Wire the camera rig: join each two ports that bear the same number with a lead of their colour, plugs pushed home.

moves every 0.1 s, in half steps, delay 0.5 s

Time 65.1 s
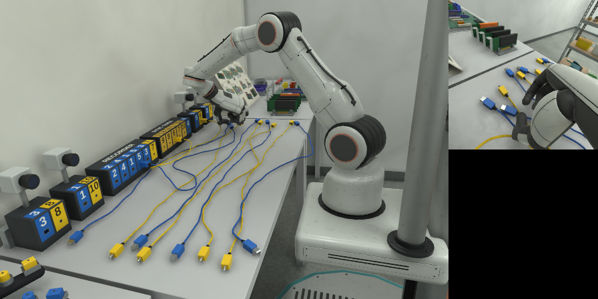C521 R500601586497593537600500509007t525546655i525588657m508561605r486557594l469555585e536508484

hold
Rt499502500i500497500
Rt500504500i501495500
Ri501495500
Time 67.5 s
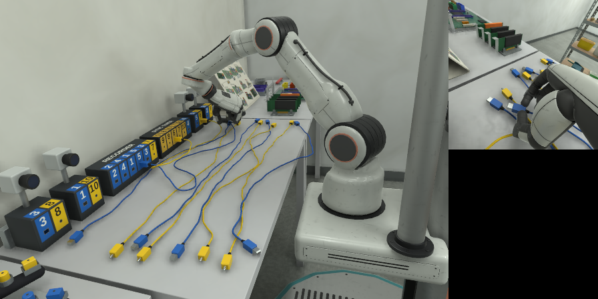C521 R498599589496593537599500512001t525550654i527581656m509562590r486559580l469559573e535510485

R484494491499462499500
R483498492499462499500
R480500493499462499500
R477502496499462499500
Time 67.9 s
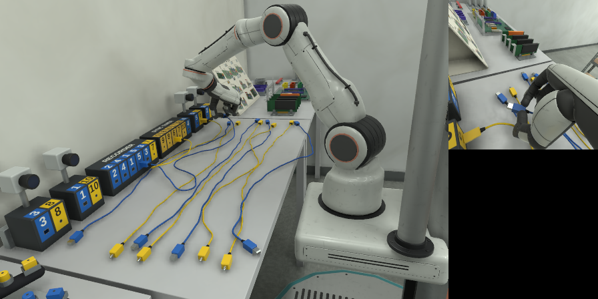C521 R493593586488594533592498538001t525550654i527581656m509564589r486560580l469559572e540503478

R473504497499462499500
R465510501499462499500
R459516504499466499500
R457520509500474500500
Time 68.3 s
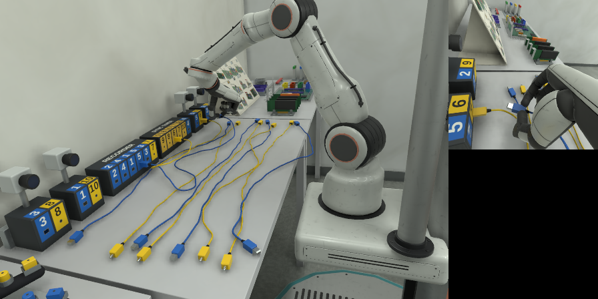C521 R488592584481594527577497563001t525550654i527581656m509564589r486560580l469559572e545498473

R461520511500482500500
R476514508
R492502503500498503500
hold
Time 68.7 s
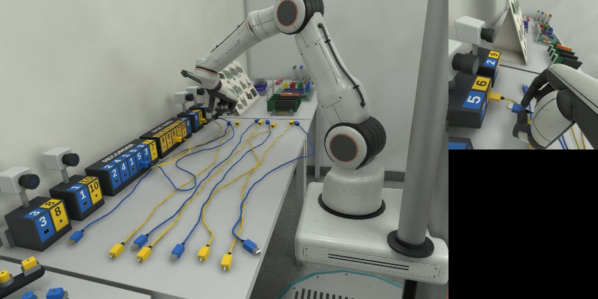C521 R481594583476595520556497583001t525550654i527581656m509564589r486560580l469559572e548497472

R504496498
hold
R501498499501504501500
R500498500501508501500
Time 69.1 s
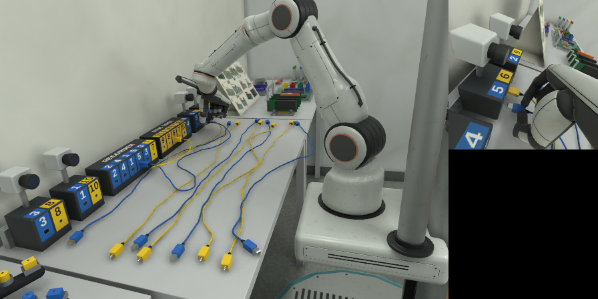C521 R473598585475596516544497590001t525550654i527581656m509564589r486560580l469559572e545499475

R497498500501506501500
R494498500
R493498502
R493498502
